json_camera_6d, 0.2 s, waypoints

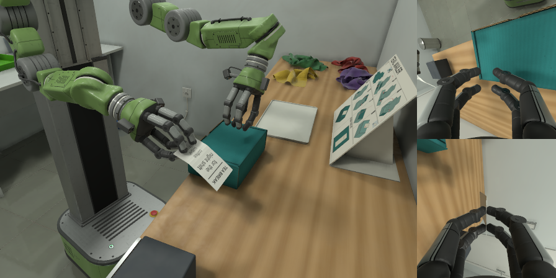R -50 15 595, 84 51 -20, 30 -74 -61, 0, tips 19 -6 147, 18 7 147, -18 6 147, -18 -7 146. L 78 -44 783, -30 95 10, 54 9 84, 20, tips 18 18 147, 18 -18 146, -18 -18 146, -18 18 147. Base. Camera 1317, 2 -86 -51
{"right": {"position": [-0.050, 0.015, 0.595], "rotation": [0.451, -0.448, 0.772, 0.304, -0.736, -0.605], "gripper": 0.000, "thumb": [0.019, -0.006, 0.147], "index": [0.018, 0.007, 0.147], "middle": [-0.018, 0.006, 0.147], "ring": [-0.018, -0.007, 0.146]}, "left": {"position": [0.078, -0.044, 0.783], "rotation": [-0.788, -0.306, 0.534, 0.535, 0.087, 0.840], "gripper": 0.020, "thumb": [0.018, 0.018, 0.147], "index": [0.018, -0.018, 0.146], "middle": [-0.018, -0.018, 0.146], "ring": [-0.018, 0.018, 0.147]}, "base": [0.000, 0.000, 0.000]}

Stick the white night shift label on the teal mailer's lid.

{"right": {"position": [-0.050, 0.001, 0.642], "rotation": [0.450, -0.449, 0.772, 0.305, -0.736, -0.605], "gripper": 0.000, "thumb": [0.019, -0.002, 0.145], "index": [0.018, -0.001, 0.144], "middle": [-0.018, 0.001, 0.144], "ring": [-0.018, -0.004, 0.145]}, "left": {"position": [0.078, -0.044, 0.783], "rotation": [-0.788, -0.305, 0.534, 0.536, 0.087, 0.840], "gripper": 0.020, "thumb": [0.018, 0.018, 0.147], "index": [0.018, -0.018, 0.147], "middle": [-0.018, -0.018, 0.147], "ring": [-0.018, 0.018, 0.147]}, "base": [0.000, 0.000, 0.000]}
